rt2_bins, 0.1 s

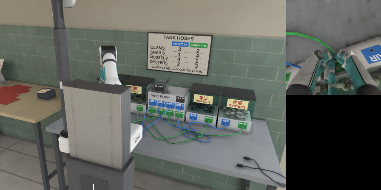R 657 335 52, 47 0 -89, 86 25 45, 11, tips 0 -12 145, 13 -2 146, 13 10 146, -11 6 144, -5 -4 142. Base. Camera -838 -468 751, 88 32 -34, 35 -94 2

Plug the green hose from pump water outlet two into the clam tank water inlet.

0 131 128 128 128 128 128 255 128 128 128 128 128 128 128 128 128 128 128 128 128 128 128 128 128 128
